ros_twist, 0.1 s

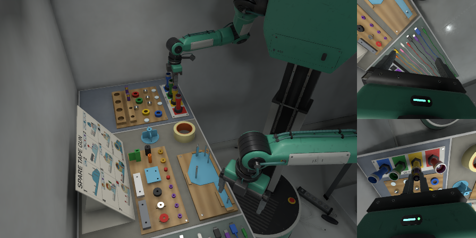R 120 -573 145, 0 0 -100, 64 77 0, 17. L 651 31 253, 0 0 -100, 0 100 0, 110. Base. Camera 1105 118 929, -62 -42 -66, -57 82 1

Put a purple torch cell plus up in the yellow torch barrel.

right_twist: {linear: {x: 0.002, y: -0.005, z: -0.031}, angular: {x: 0.00, y: 0.00, z: 0.00}}
right_gripper: {position: 0.010}
left_twist: {linear: {x: 0.000, y: 0.000, z: 0.000}, angular: {x: 0.00, y: 0.00, z: 0.00}}
left_gripper: {position: 0.110}
cmd_vel: {linear: {x: 0.000, y: 0.000}, angular: {z: 0.00}}
